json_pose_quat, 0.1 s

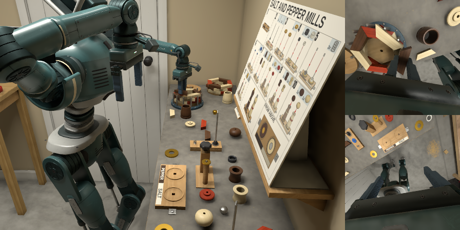R 300 -184 366, 0 0 -100, 0 -100 0, 110. L 270 466 104, 1 -1 -100, -31 -95 0, 23. Base. Camera 646 -853 662, -28 85 -45, 95 31 0
{"right": {"position": [0.300, -0.184, 0.366], "rotation": [0.000, -1.000, 0.000, 0.000], "gripper": 0.110}, "left": {"position": [0.270, 0.466, 0.104], "rotation": [0.002, 0.987, -0.158, 0.004], "gripper": 0.023}, "base": [0.000, 0.000, 0.000]}

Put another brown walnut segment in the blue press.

{"left": {"position": [0.265, 0.481, 0.101], "rotation": [-0.002, 0.991, -0.132, 0.003], "gripper": 0.000}}
